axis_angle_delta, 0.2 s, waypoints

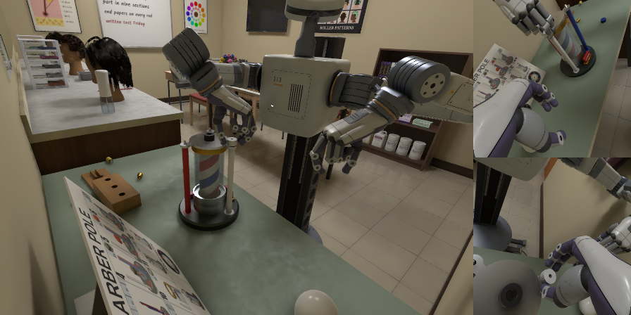R 509 76 247, 0 0 -100, -83 56 1, 29, tips 15 25 124, 24 69 125, 6 69 125, -10 40 66, -21 40 59. L 423 302 225, -1 0 -100, -64 77 1, 41, tips 14 -19 125, 24 -74 125, 6 -74 125, -10 -41 66, -21 -39 60. Base. Camera 932 446 470, -69 -58 -44, -66 75 5

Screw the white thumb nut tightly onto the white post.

right position: 0.0 -0.1 0.0; rotation: -0.02 -0.02 1.00 15.0; gripper: 2.9; thumb: 0.0 0.0 0.0; index: 0.0 0.0 0.0; middle: 0.0 0.0 0.0; ring: 0.0 0.0 0.0; little: 0.0 0.0 0.0
left position: 0.0 -0.1 0.0; gripper: 4.1; thumb: 0.0 0.0 0.0; index: 0.0 -0.1 0.0; middle: 0.0 0.0 0.0; ring: 0.0 0.0 -0.1; little: 0.0 0.0 0.0
base: 0.0 0.0 0.0
